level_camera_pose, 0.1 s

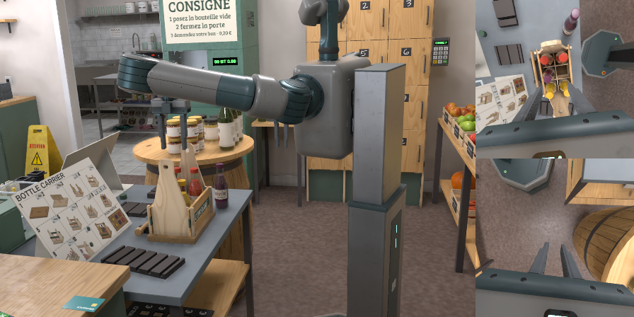R 184 570 2183, 0 100 0, -93 0 37, 30. L -244 406 1614, -1 100 0, 97 1 -23, 66. Base. Camera 724, -1 28 96, 100 5 0
R546643796500600500407500537030 L439601653499600500597501477066 B500500500

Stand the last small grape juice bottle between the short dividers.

L447589663500600500597500477066
